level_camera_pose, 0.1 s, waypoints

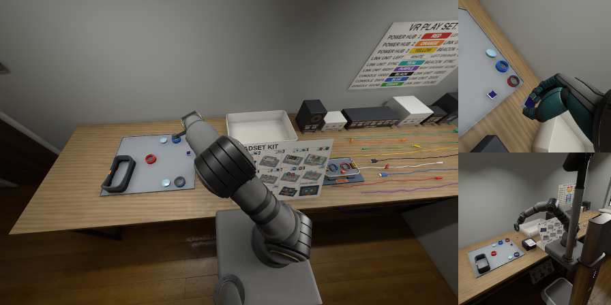R -160 571 493, 0 100 0, -23 0 97, 19, tips 13 23 104, 17 55 105, 3 55 105. Base. Head -5 55. Camera 1539, 0 82 57, 100 0 0
R460643373500600500477500597019t500500500i500500500m500500500 B500500500 E500500

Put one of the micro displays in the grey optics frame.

R477643397500600501475499597005t501513496i500490497m500495498 E499499
